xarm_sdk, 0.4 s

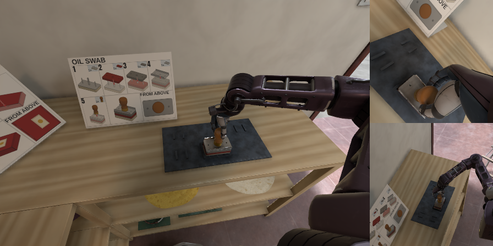R 440 -249 112, -35 1 -94, 94 -1 -35, 34, tips 12 15 104, 20 61 105, 5 62 105, -8 36 47, -18 35 43. Camera 128 -26 542, 66 -20 -72, -29 -96 0
arm.set_servo_cartesian([440.2, -248.7, 112.5, -159.3, -0.2, 89.2])
arm.set_gripper_position(358)
arm.move_thumb(12.0, 14.7, 104.3)
arm.move_index(20.1, 60.5, 105.0)
arm.move_middle(4.7, 61.9, 105.2)
arm.move_ring(-8.1, 35.9, 46.9)
arm.move_little(-18.1, 34.7, 43.0)

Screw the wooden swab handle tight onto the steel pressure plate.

arm.set_servo_cartesian([440.3, -250.1, 110.9, -159.2, -0.2, 32.3])
arm.set_gripper_position(201)
arm.move_thumb(13.4, 32.8, 100.4)
arm.move_index(19.0, 52.1, 103.2)
arm.move_middle(4.5, 51.3, 102.3)
arm.move_ring(-8.2, 36.0, 46.6)
arm.move_little(-17.8, 34.7, 43.0)
